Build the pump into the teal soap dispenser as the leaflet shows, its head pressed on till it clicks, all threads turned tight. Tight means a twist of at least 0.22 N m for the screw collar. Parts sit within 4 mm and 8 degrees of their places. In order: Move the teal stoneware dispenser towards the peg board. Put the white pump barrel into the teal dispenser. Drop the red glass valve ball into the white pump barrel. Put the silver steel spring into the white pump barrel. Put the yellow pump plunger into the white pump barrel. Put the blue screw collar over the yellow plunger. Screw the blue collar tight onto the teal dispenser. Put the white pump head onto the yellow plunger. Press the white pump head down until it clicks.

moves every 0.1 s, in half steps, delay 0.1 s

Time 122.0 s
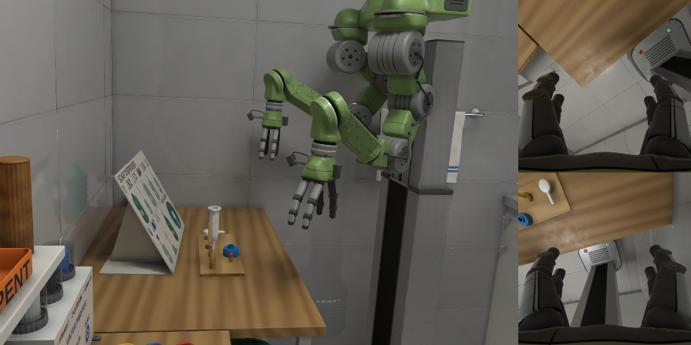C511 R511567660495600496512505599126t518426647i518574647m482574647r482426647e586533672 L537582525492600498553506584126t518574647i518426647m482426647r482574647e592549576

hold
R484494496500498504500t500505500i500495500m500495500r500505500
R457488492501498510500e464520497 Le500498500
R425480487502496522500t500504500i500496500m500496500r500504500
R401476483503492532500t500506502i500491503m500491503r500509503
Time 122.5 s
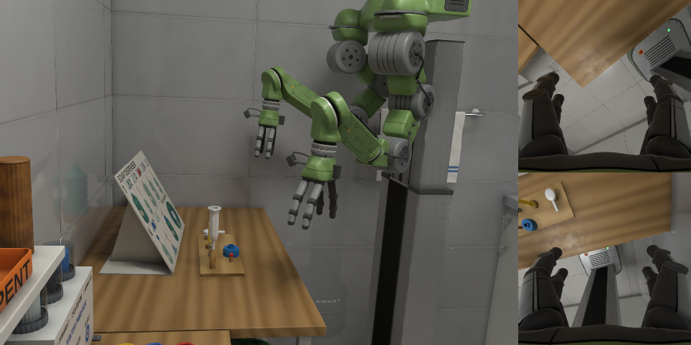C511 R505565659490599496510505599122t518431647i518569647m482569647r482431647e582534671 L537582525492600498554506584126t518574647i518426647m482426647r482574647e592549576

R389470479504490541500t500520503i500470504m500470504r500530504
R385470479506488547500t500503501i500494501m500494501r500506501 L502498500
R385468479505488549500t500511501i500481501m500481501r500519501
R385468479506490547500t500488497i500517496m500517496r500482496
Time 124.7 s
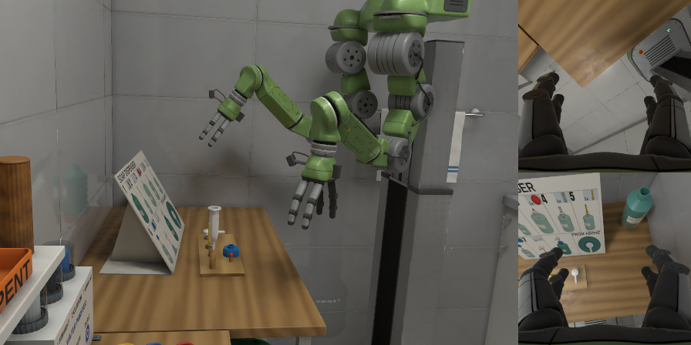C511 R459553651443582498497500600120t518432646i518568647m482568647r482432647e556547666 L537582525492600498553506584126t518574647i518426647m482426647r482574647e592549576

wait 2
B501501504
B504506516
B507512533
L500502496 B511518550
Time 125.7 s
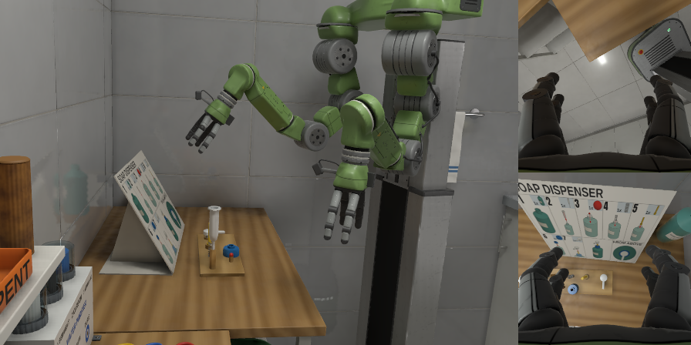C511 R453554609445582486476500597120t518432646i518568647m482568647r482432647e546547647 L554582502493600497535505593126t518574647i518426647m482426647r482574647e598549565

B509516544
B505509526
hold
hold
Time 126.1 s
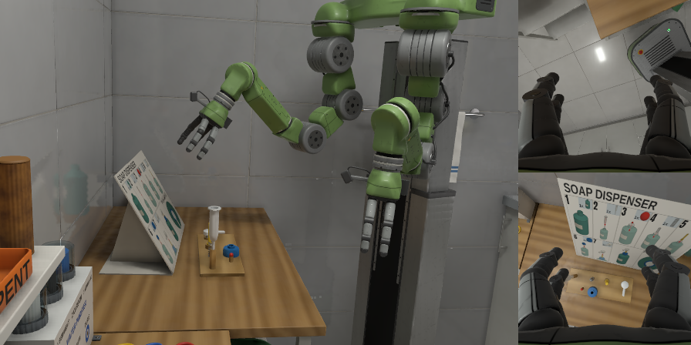C511 R454553586446582481466500594120t518432646i518568647m482568647r482432647e541547632 L567582491493600496525505597126t518574647i518426647m482426647r482574647e603549558

hold
hold
hold
hold
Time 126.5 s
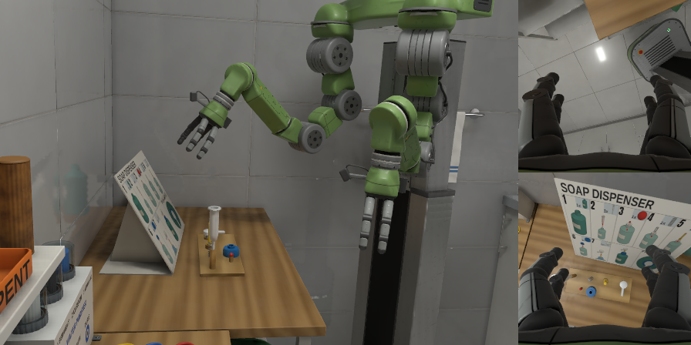C511 R453553588446582480466501594120t518432646i518568647m482568647r482432647e540547632 L566581492493600496525506597126t518574647i518426647m482426647r482574647e603549557

hold
hold
hold
hold
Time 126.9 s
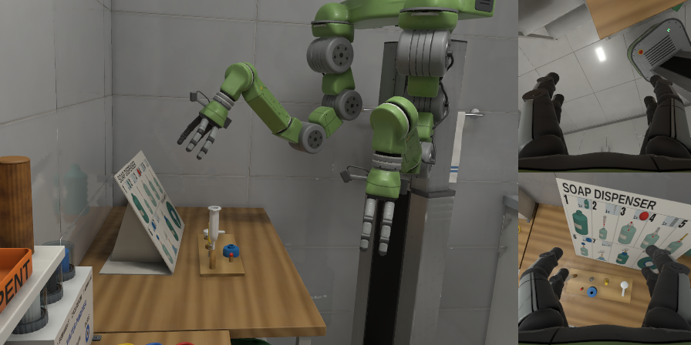C511 R453553587446582480466500594120t518432646i518568647m482568647r482432647e540547632 L566582491493600496525505597126t518574647i518426647m482426647r482574647e603549557

R500476504503504499500
R497450507507506499500
R484428528509510500500
R467426556508514497500
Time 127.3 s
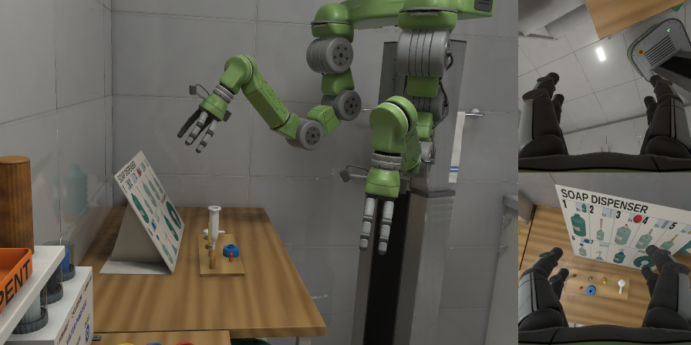C511 R453547589446583484469498595120t518432646i518568647m482568647r482432647e538544630 L566582492493600496525506597126t518574647i518426647m482426647r482574647e603549557

R454450582506518496500
R443482602505520498500
R440506609504520500500
R438514608502522501500
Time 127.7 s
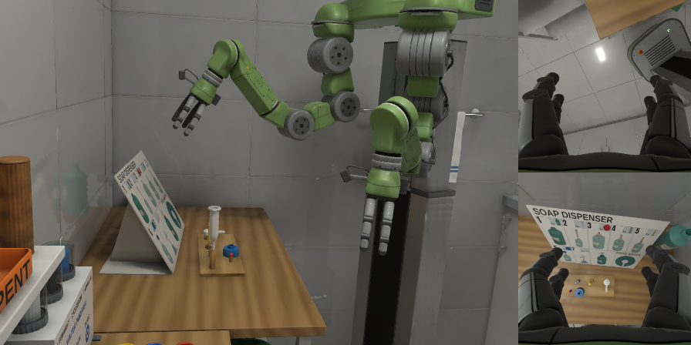C511 R442539606447584495481494598120t518432646i518568647m482568647r482432647e530537630 L566582492493600496525505597126t518574647i518426647m482426647r482574647e603549557

R438518608502524501500
R439516606502524501500
R439516606501524503500
R439516606499524502500
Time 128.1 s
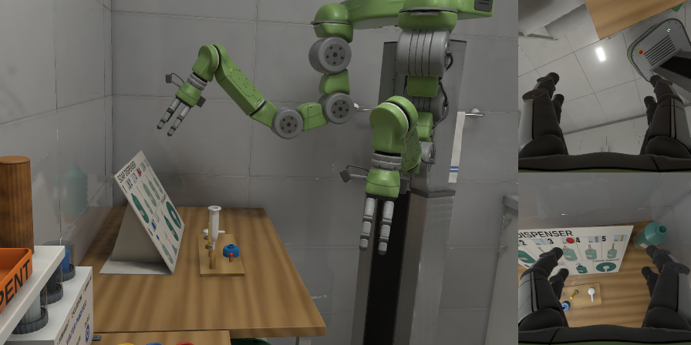C511 R429543629447585504497494600120t518432646i518568647m482568647r482432647e523537635 L566582492493600496525506597126t518574647i518426647m482426647r482574647e603549557

R441516607498524504500
R441516607498524504500
R439518606498524504500
R440520605498522506500
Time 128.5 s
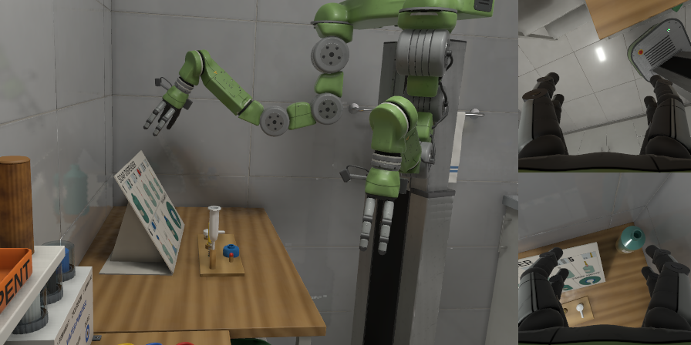C511 R416546652448584512514495599120t518432646i518568647m482568647r482432647e514536641 L566582492493600496525506597126t518574647i518426647m482426647r482574647e603549557

R440528603498522506500
R442540599498520506500
R448558591498518506500
R455574579499516506500
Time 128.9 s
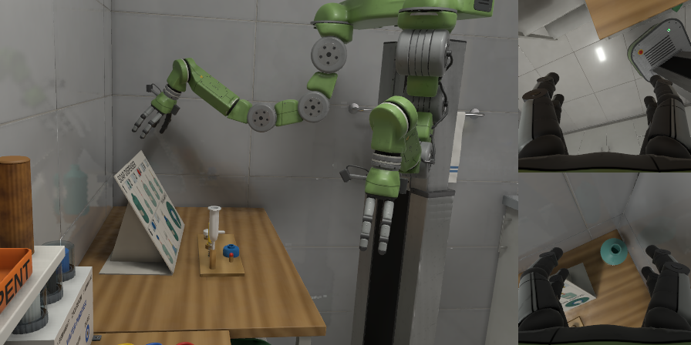C511 R403554673448584518529498596120t518432646i518568647m482568647r482432647e505534649 L566582492493600496525506597126t518574647i518426647m482426647r482574647e603549557

R465592561499516506500
R475600542498514506500
R489588521
R498564506500504504500
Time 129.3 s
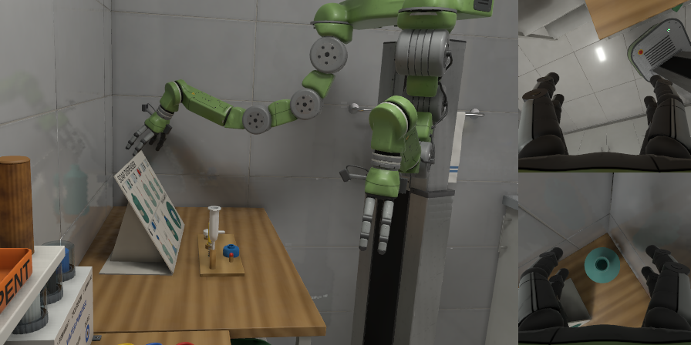C511 R396573686449583522539500592120t518432646i518568647m482568647r482432647e502536654 L566582492493600496525506597126t518574647i518426647m482426647r482574647e603549557

R502536496
hold
hold
hold
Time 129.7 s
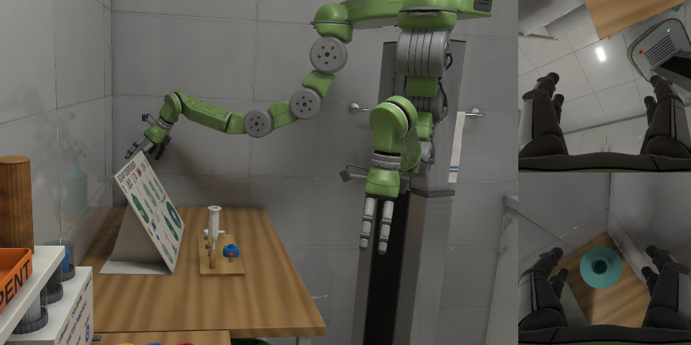C511 R396579686448582523540500592120t518432646i518568647m482568647r482432647e503539654 L566582492493600496525506597126t518574647i518426647m482426647r482574647e603549557

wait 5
R503496499
R503496497
hold
hold
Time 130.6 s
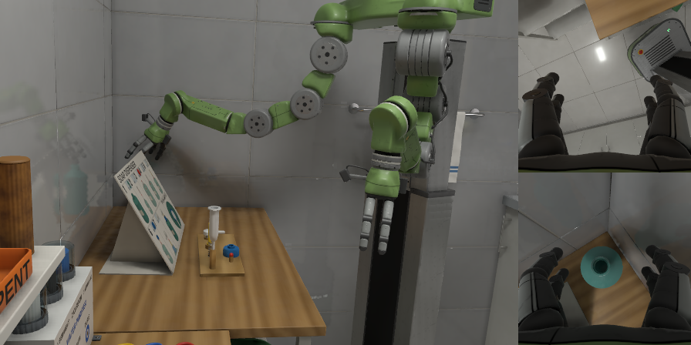C511 R396579685448582523540500592120t518432646i518568647m482568647r482432647e503539653 L566582492493600496525506597126t518574647i518426647m482426647r482574647e603549557

hold
R504514495
R504536491
R504560486
R503572488
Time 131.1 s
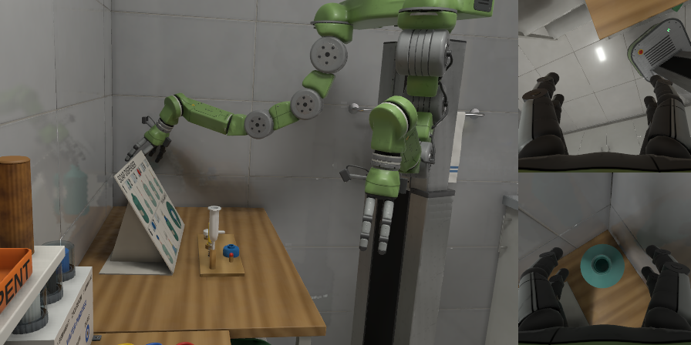C511 R396583684448582522540500592120t518432646i518568647m482568647r482432647e503540653 L566582492493600496525506597126t518574647i518426647m482426647r482574647e603549557

R503576493
R503570497t500505500i500497500m500497500r500502500
R503552499t500511500i500492500m500492500r500508500
R503534499t500513500i500488500m500488500r500511500
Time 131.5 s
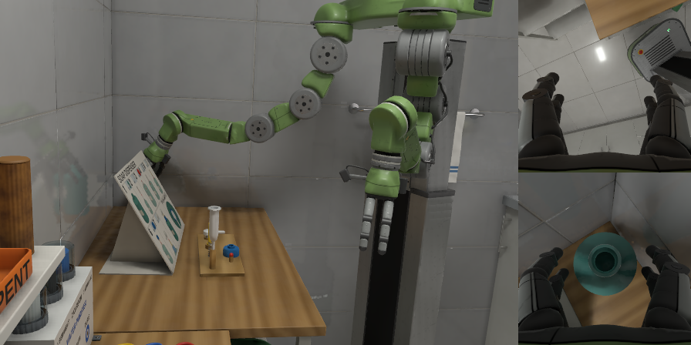C511 R396598683448582523540500592119t518433647i518567647m482567647r482433647e504543652 L566582492493600496525506597126t518574647i518426647m482426647r482574647e603549557

R503514499i500489500m500489500r500511500
R505504498t500505500i500489500m500489500r500511500
Rt500503500i500496500m500496500r500509500
Rt500504500i500501500m500501500r500504500
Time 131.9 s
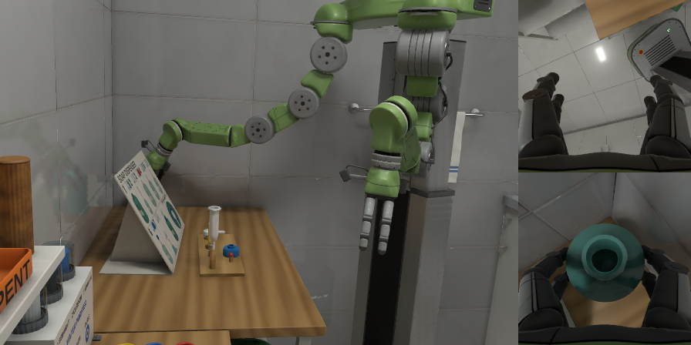C511 R396603683448582523540500592093t518446647i518555647m482554647r482446647e504544652 L566582492493600496525506597126t518574647i518426647m482426647r482574647e603549557

Rt500499501i500491501m500492501r500508501
Rt500511501i500472499m500472499r500525499
Rt500524499i500455493m500456493r500541494
Rt500528498i500453491m500453491r500546491
R503494499m500455491
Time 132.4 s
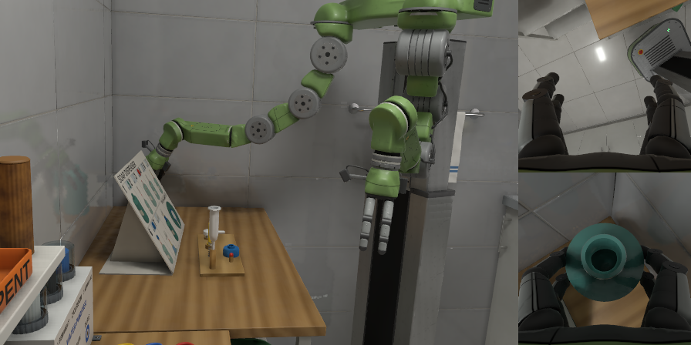C511 R396603683448582523540500592089t518447647i518552647m482551647r482448647e504544652 L566582492493600496525506597126t518574647i518426647m482426647r482574647e603549557

R503478499r500546491
R502456501
R499426502
R502400501
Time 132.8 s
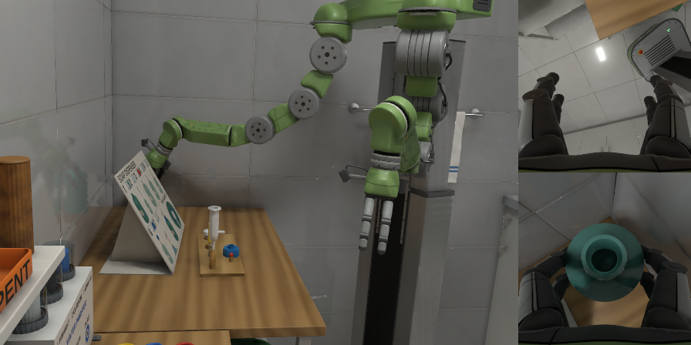C511 R396601683448583522540500592088t519448647i518552647m482551647r482448647e504544652 L566582492493600496525506597126t518574647i518426647m482426647r482574647e603549557

R505382498500498500500
R503370499500496500500
R503366499500496500500
R503366499500496500500
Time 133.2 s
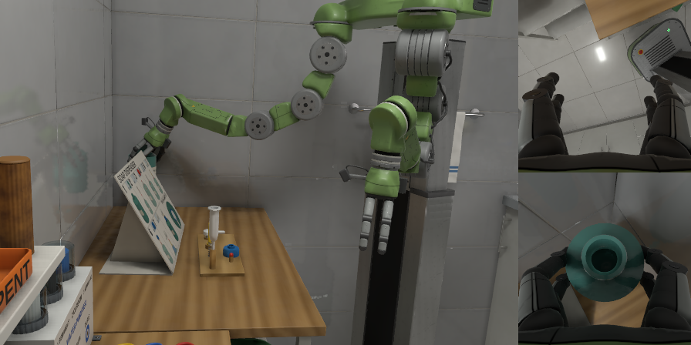C511 R396579683448582522538500592088t519448647i518552647m482551647r482448647e504540652 L566582492493600496525506597126t518574647i518426647m482426647r482574647e603549557

R503364497501496503500
R505366493501496503500
R512368481500494500500
R518368469500494500500
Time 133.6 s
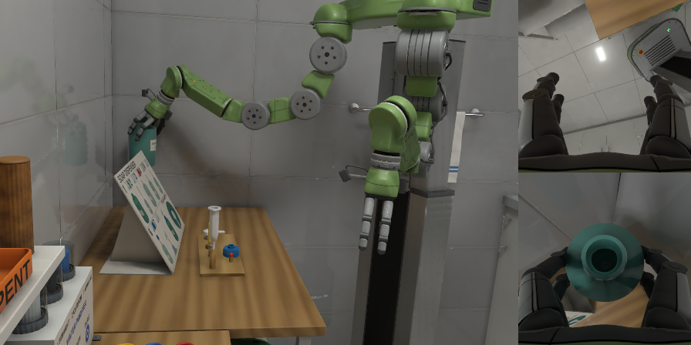C511 R396554682447582520536500593088t519448647i518552647m482551647r482448647e500531654 L566582492493600496525506597126t518574647i518426647m482426647r482574647e603549557

R528380451500494500500
R534390436
R544410419500494500500
R550430404500494500500
